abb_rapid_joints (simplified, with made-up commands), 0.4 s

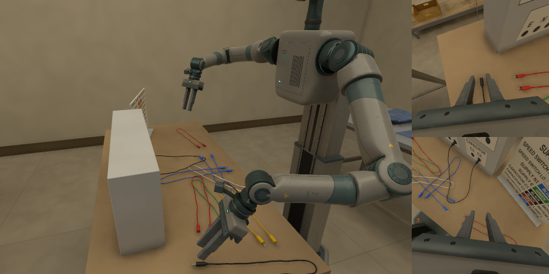R joints 36 82 -45 125 75 -66 12, 494 -418 245, 31 18 -93, 50 -87 0, 34. L joints 19 48 -27 93 47 -56 6, 666 416 70, 55 -15 -82, -26 -97 0, 33. Torso joints 906. Base. Camera 826 902 646, -30 -87 -40, -95 32 1
T_ROB_R: MoveAbsJ [35.6,81.8,-45.2,125.5,74.7,-65.9,12.5], v10, fine, tool0;
T_ROB_R: g_MoveTo 33.7;
T_ROB_L: MoveAbsJ [19.3,48.0,-26.9,93.4,47.2,-55.9,6.4], v10, fine, tool0;
T_ROB_L: g_MoveTo 32.9;
Set_torso [905.9];
Set_base [0.0,0.0,0.0];

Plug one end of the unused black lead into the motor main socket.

T_ROB_L: MoveAbsJ [18.1,45.2,-28.2,87.4,46.2,-50.7,3.3], v150, fine, tool0;
T_ROB_L: g_MoveTo 30.4;
Set_base [0.0,0.2,0.0];
